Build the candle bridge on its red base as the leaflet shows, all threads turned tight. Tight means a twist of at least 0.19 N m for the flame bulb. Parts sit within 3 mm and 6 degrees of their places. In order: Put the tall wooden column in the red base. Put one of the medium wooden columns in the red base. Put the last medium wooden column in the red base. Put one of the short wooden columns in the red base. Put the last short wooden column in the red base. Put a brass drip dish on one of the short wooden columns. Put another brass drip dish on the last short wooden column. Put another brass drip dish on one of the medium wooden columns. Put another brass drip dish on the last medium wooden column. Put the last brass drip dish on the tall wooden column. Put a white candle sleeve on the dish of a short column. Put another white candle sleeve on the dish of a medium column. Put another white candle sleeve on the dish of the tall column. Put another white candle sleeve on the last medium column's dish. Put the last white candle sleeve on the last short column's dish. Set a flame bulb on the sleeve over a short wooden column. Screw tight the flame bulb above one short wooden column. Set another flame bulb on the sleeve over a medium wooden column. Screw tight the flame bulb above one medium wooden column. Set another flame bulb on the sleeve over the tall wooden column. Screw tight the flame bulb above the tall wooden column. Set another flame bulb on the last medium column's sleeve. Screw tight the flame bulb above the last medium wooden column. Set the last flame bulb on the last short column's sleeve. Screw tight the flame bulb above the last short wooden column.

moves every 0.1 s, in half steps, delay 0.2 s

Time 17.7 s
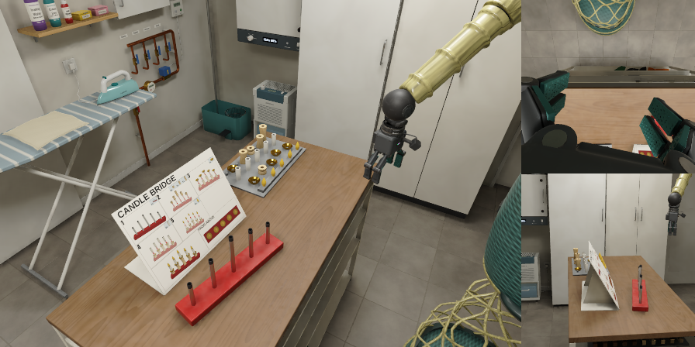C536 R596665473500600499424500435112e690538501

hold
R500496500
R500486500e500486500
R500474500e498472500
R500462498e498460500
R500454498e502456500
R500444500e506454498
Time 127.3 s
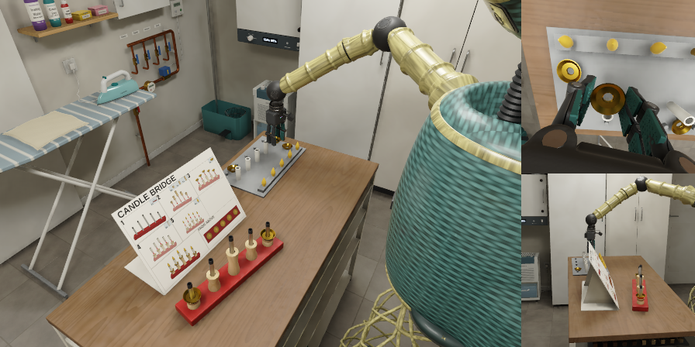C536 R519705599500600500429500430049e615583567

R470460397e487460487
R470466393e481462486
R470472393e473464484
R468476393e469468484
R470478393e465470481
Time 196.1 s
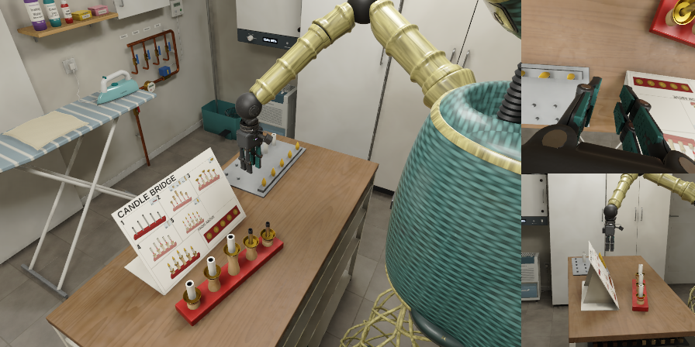C536 R493683519500600499429500430032e588560552

R518518606e540528527
R518518606e538530525
R518518608e536532525
R518520608e532532523
R516520608e527530518
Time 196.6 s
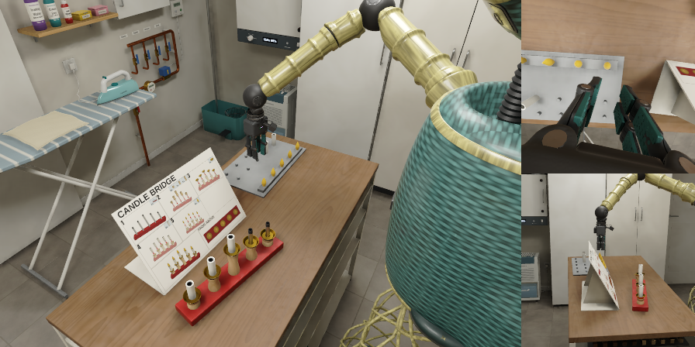C536 R498689548500600499429500430032e600568559

R518522606e523532516
R518520604e519534516
R516520606e515532513
R516524606e509538513
R516526604e503538510
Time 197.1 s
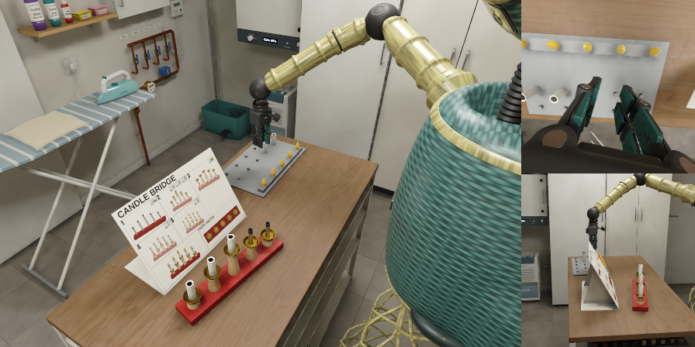C536 R503694577500600499429500430032e606577564

R516530598e499538508
R513530587e494536506
R509530565e490536505
R505526537
R503516514
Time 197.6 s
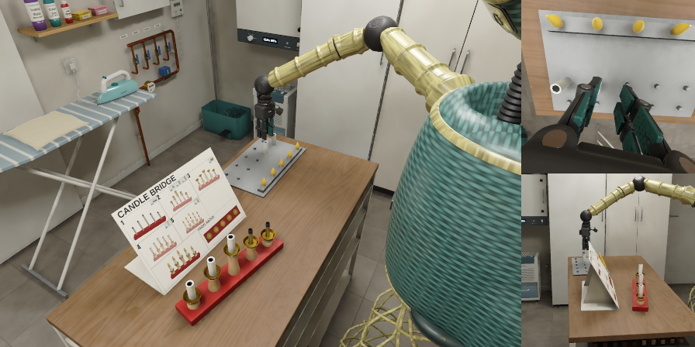C536 R508702604500600499429500430032e605588566

hold
hold
hold
hold
hold
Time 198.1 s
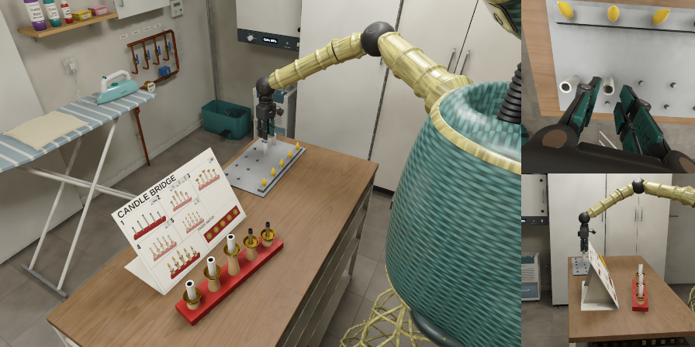C536 R508705607500600500429500430032e605589566

R498498496
hold
R500498496
hold
hold
R498514500
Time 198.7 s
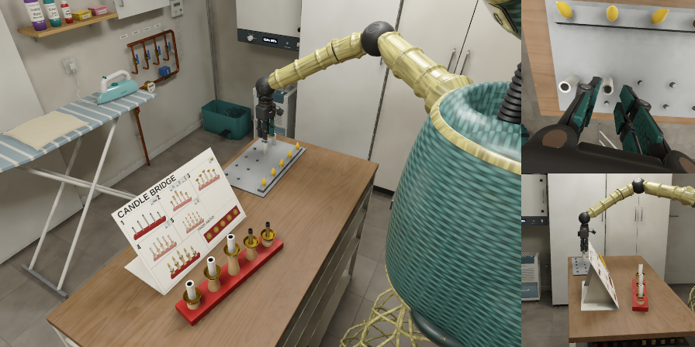C536 R508705607500600500429500430032e605589566

R498532500
R498550500
R498556500
R500550498e486532501
R500534498e494526502
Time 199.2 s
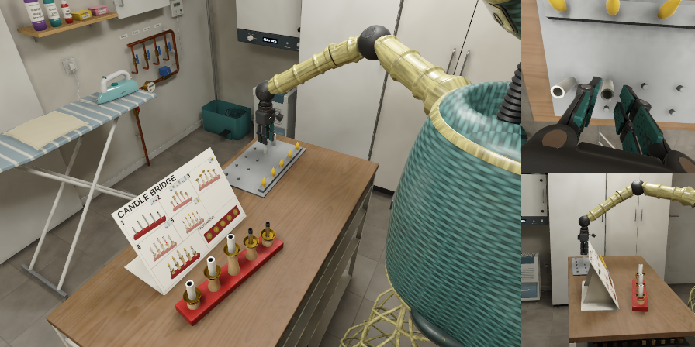C536 R508715607500600500429500430032e601594566

R500516500
hold
R500498498
hold
hold
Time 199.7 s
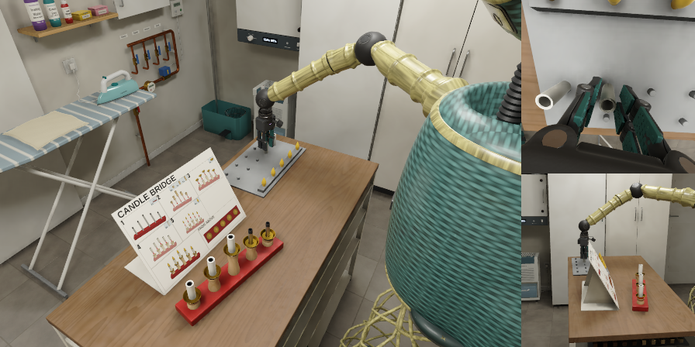C536 R508720607500600500429500430032e600597566

hold
R500498498500500500468
hold
hold
hold
hold
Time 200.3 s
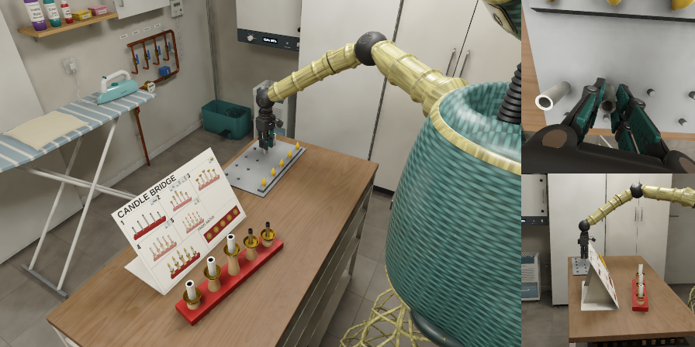C536 R508720607500600500429500430018e601597566

hold
R500488498
R500468498
R499448492
R498436478
R496438454e520456500
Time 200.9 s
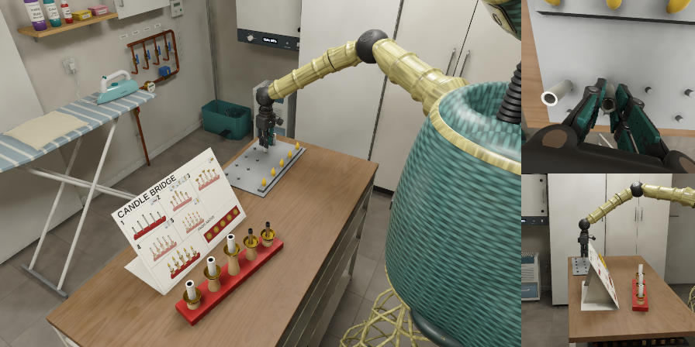C536 R508714607500600500429500430018e602593566

R492444425e518454497
R491454407e512454495
R492460401e507456492
R490466397e501458490
R490470395e495464490
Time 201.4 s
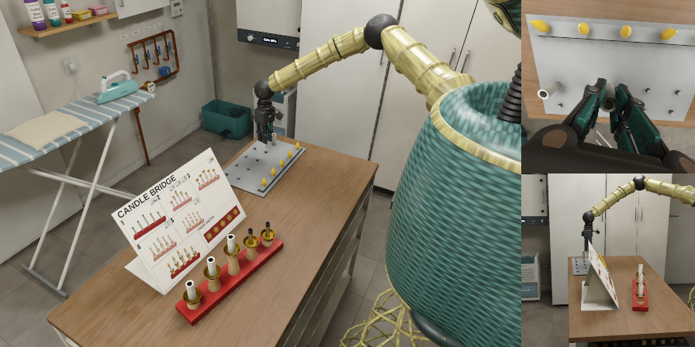C536 R506700587500600501429500430018e607580565

R490472395e491462487
R490474395e487466487
R490476393e483466485
R490476393e479470484
R490478395e475470482
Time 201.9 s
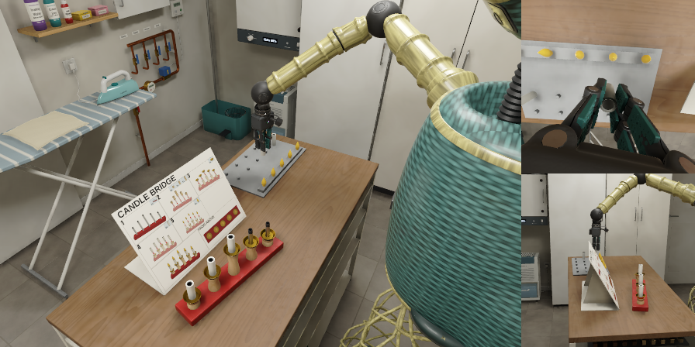C536 R503693559500600501429500430018e604570561

R490478395e471470480
R490478395e468470477
R490478395e464470475
R488478395e462474475
R490480393e458472471
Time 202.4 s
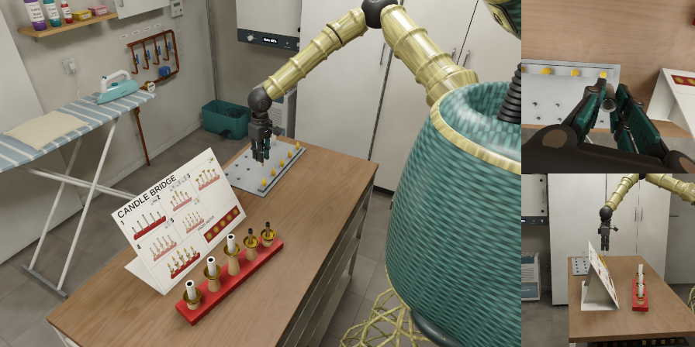C536 R500687531500600500429500430018e596561556

R490482395e456472469
R490480395e454474466
R490480395e453474464
R490482393e451474460
R490484395e449476458
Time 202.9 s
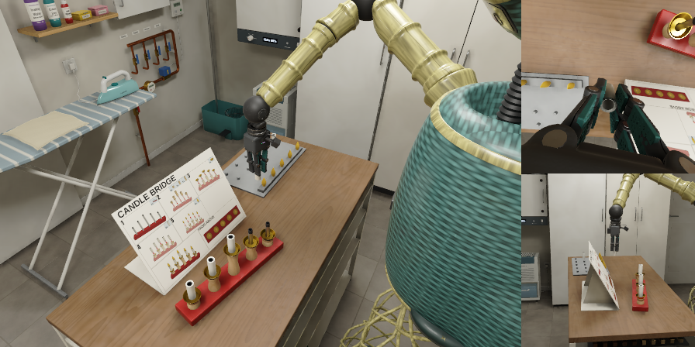C536 R497682503500600501429501430018e583553547

R490484393e447478456
R490482393e447478454
R490486395e448480450
R490486395e446482446
R492488395e446484444
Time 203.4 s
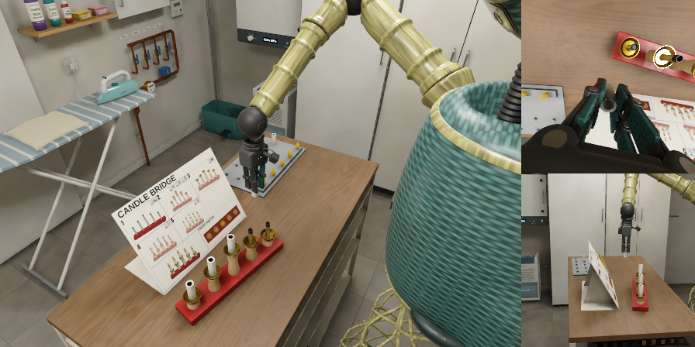C536 R494677474500600501429501430018e568547533

R490490397e446486442
R492496399e446492442
R492504417e454498450
R494514445e465504465
R498516472e479506482
